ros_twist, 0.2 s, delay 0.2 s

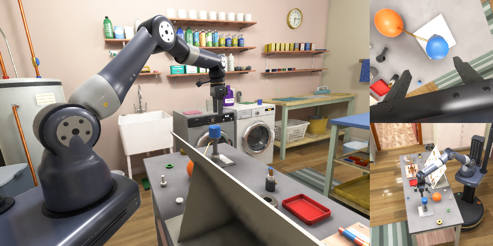R 637 -205 1068, -1 0 -100, 88 47 -1, 85. Base. Camera -183 -409 1216, 88 41 -23, 41 -91 -7

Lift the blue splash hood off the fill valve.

twist: {linear: {x: 0.005, y: 0.004, z: -0.009}, angular: {x: 0.01, y: -0.01, z: -0.07}}
gripper: {position: 0.085}
cmd_vel: {linear: {x: 0.000, y: 0.000}, angular: {z: 0.00}}
